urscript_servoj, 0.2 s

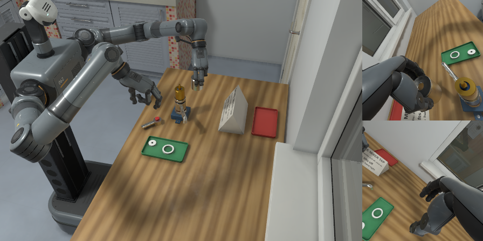R joints 80 74 -39 108 -100 95 -130, 509 -144 355, 0 0 -100, 100 0 0, 64, tips 17 6 124, 27 86 125, 6 86 125, -13 40 67. L joints 60 59 -33 91 99 -81 -29, 628 186 229, -1 0 -100, -36 93 0, 46, tips 17 -15 123, 26 -78 125, 6 -77 125, -13 -42 57. Torso joints 590. Base. Camera 852 -929 1077, -19 69 -70, 97 23 -4
servoj([1.3997, 1.2958, -0.6888, 1.8927, -1.7476, 1.6657, -2.2677]) # right
rq_move(86) # right
set_thumb([0.017, 0.006, 0.124]) # right
set_index([0.027, 0.086, 0.125]) # right
set_middle([0.006, 0.086, 0.125]) # right
set_ring([-0.013, 0.040, 0.067]) # right
servoj([1.0514, 1.0221, -0.5785, 1.5801, 1.7256, -1.4220, -0.4997]) # left
rq_move(133) # left
set_thumb([0.017, -0.015, 0.123]) # left
set_index([0.026, -0.078, 0.125]) # left
set_middle([0.006, -0.077, 0.125]) # left
set_ring([-0.013, -0.042, 0.057]) # left
set_torso([0.590])
set_base([0.000, 0.000, 0.0000])

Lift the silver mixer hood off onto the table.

rq_move(85) # right
set_middle([0.006, 0.087, 0.125]) # right
set_ring([-0.013, 0.040, 0.066]) # right
servoj([1.0376, 0.9409, -0.6197, 1.4513, 1.6790, -1.3798, -0.6183]) # left
rq_move(172) # left
set_thumb([0.019, -0.040, 0.119]) # left
set_index([0.025, -0.065, 0.123]) # left
set_middle([0.006, -0.064, 0.122]) # left
set_ring([-0.013, -0.041, 0.057]) # left
set_base([0.000, 0.000, 0.0003])
